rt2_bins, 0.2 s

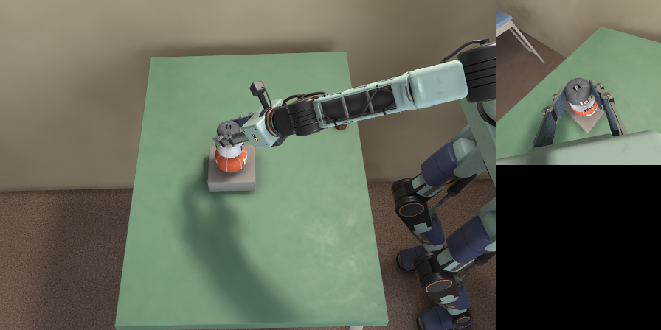R 685 -36 966, 55 -49 -67, -66 -75 0, 54. Camera 687 868 2030, -3 -60 -80, -100 9 -3

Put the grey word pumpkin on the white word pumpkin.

0 128 128 129 128 128 128 118
